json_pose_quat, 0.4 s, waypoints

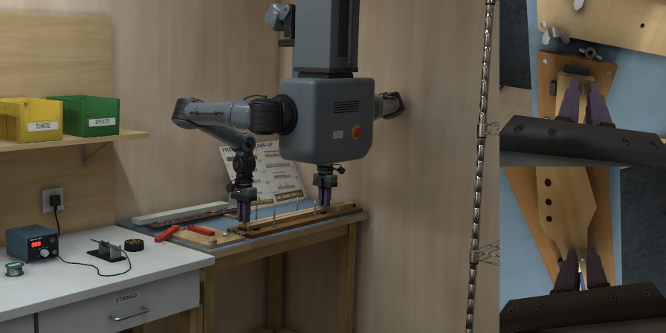R 339 -429 957, 0 0 -100, -100 0 0, 16. L 363 15 958, 0 0 -100, 100 0 0, 16. Base. Camera -1530 1867 1588, 70 -70 -16, -70 -71 1
{"right": {"position": [0.339, -0.429, 0.957], "rotation": [0.002, 0.708, -0.707, -0.001], "gripper": 0.016}, "left": {"position": [0.363, 0.015, 0.958], "rotation": [0.000, -0.708, -0.706, 0.002], "gripper": 0.016}, "base": [0.000, 0.000, 0.000]}

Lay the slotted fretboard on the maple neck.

{"right": {"position": [0.360, -0.410, 1.007], "gripper": 0.056}, "left": {"position": [0.385, 0.030, 0.995], "gripper": 0.056}}
